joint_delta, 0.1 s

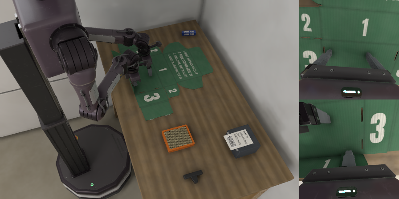R joints -3 2 -46 87 22 -81 33, 348 8 34, 7 -1 -100, -14 -99 0, 0. L joints 6 4 -21 76 -17 -73 28, 468 104 16, 12 -2 -99, -16 -99 0, 110. Torso joints 940. Base. Camera 8 -861 1235, 25 51 -82, 90 -44 0

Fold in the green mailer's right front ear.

R510494529488486502484500 L502502495482503510499501 B500500500
